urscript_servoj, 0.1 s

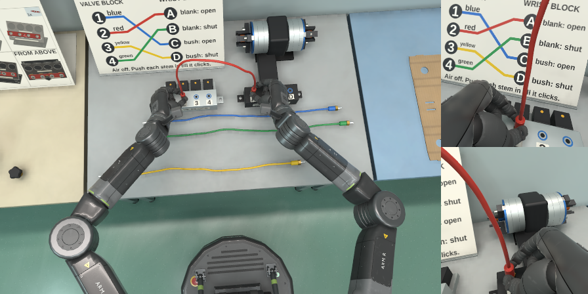R joints 76 27 -71 77 32 -49 100, 718 -80 924, 39 56 -73, 88 -46 11, 1, tips 16 35 123, 18 58 126, 7 45 63, -10 44 55, -22 42 51. L joints 94 36 -101 76 46 -34 111, 719 149 914, 36 -57 -74, -88 -47 -6, 0, tips 20 -37 124, 16 -59 126, 6 -45 62, -10 -43 55, -22 -42 51. Torso joints 237. Base. Camera 322 60 1949, 22 -2 -98, -7 -100 0
servoj([1.3312, 0.4722, -1.2377, 1.3369, 0.5536, -0.8570, 1.7414]) # right
rq_move(251) # right
set_thumb([0.016, 0.035, 0.123]) # right
set_index([0.018, 0.058, 0.126]) # right
set_middle([0.007, 0.045, 0.063]) # right
set_ring([-0.010, 0.044, 0.055]) # right
set_little([-0.022, 0.042, 0.051]) # right
servoj([1.6408, 0.6197, -1.7699, 1.3267, 0.8074, -0.5889, 1.9342]) # left
rq_move(254) # left
set_thumb([0.020, -0.037, 0.124]) # left
set_index([0.016, -0.059, 0.126]) # left
set_middle([0.006, -0.045, 0.062]) # left
set_ring([-0.010, -0.043, 0.055]) # left
set_little([-0.022, -0.042, 0.051]) # left
set_torso([0.237])
set_base([0.000, 0.000, 0.0000])

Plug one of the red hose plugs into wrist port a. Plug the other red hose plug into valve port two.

servoj([1.3326, 0.4700, -1.2382, 1.3307, 0.5548, -0.8553, 1.7386]) # right
rq_move(254) # right
set_thumb([0.018, 0.063, 0.111]) # right
set_index([0.022, 0.029, 0.111]) # right
set_ring([-0.011, 0.043, 0.056]) # right
set_little([-0.021, 0.042, 0.051]) # right
servoj([1.6293, 0.6103, -1.7782, 1.3164, 0.8136, -0.5886, 1.9303]) # left
rq_move(255) # left
set_thumb([0.020, -0.065, 0.111]) # left
set_index([0.021, -0.030, 0.112]) # left
set_ring([-0.010, -0.043, 0.056]) # left
set_little([-0.021, -0.042, 0.051]) # left
set_base([0.000, 0.000, -0.0004])
